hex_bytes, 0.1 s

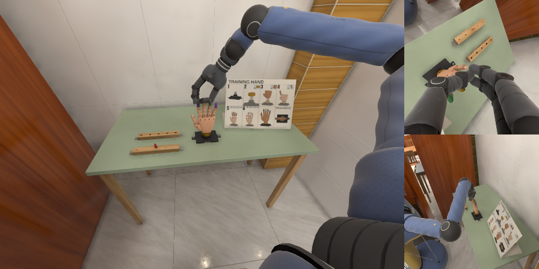R -20 312 636, -54 83 9, -70 -51 50, 0, tips 0 -5 174, 15 3 176, -15 7 177. Base. Head -18 39. Camera 565, 0 64 77, 100 0 0

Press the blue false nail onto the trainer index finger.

7F77EE816800800800FFF800800800800800800800800800800800800800800
